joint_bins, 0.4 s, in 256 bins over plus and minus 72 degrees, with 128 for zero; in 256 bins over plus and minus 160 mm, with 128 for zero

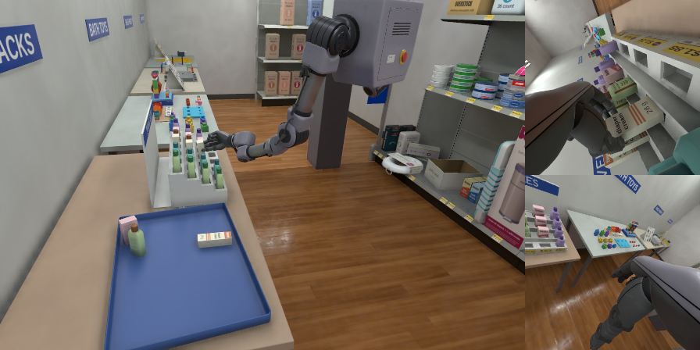R joints 23 37 132 -142 110 -155, 433 -248 468, 0 0 -100, 100 0 0, 96, tips 15 -12 123, 26 105 124, 5 106 125, -16 106 122, -40 102 103. L joints 12 0 52 -125 -23 51, 615 288 172, 53 81 -26, -84 54 0, 36, tips 13 -18 124, 22 -69 125, 5 -69 125, -12 -42 56, -28 -40 51. Torso joints 756. Base. Camera -573 1117 742, 62 -64 -44, -71 -71 3

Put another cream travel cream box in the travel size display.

128 128 128 128 128 128 255 128 128 128 128 128 128 128 128 128 128 128 128 128 128 128 129 128 127 128 128 129 95 126 139 129 128 124 128 128 121 130 128 128 128 128 128 128 128 128 128 128
